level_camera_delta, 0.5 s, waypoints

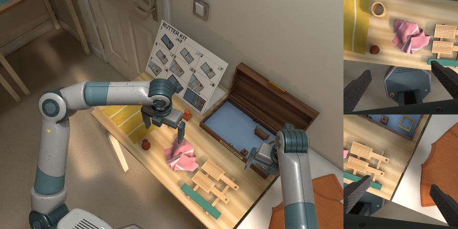R 305 968 339, 0 100 0, 88 0 -48, 128. L -49 978 514, 0 100 0, 88 0 -48, 128. Base. Camera 1259, -2 85 52, 100 2 0

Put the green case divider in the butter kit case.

R500500502500500500500 L500501502500500500500 B571554405
